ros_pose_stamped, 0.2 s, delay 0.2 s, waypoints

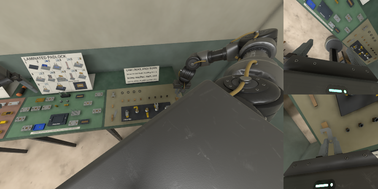R 307 -530 72, 0 0 -100, 61 79 0, 17. L 548 228 407, 0 0 -100, 0 -100 0, 110. Head -36 58. Camera 105 -41 745, 43 -31 -84, -58 -81 0
right_pose: {position: {x: 0.3068, y: -0.5305, z: 0.0725}, orientation: {x: 0.325, y: 0.946, z: 0.001, w: 0.001}}
right_gripper: {position: 0.0171}
left_pose: {position: {x: 0.5483, y: 0.2279, z: 0.4069}, orientation: {x: -1.000, y: 0.000, z: 0.000, w: 0.000}}
left_gripper: {position: 0.1100}
head: {pan: -0.624, tilt: 1.007}

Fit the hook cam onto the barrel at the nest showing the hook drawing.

right_pose: {position: {x: 0.3256, y: -0.4491, z: 0.0771}, orientation: {x: -0.040, y: 0.999, z: -0.002, w: 0.000}}
right_gripper: {position: 0.0091}
left_pose: {position: {x: 0.5497, y: 0.2281, z: 0.4062}, orientation: {x: -1.000, y: 0.000, z: 0.001, w: 0.000}}
head: {pan: -0.622, tilt: 1.007}
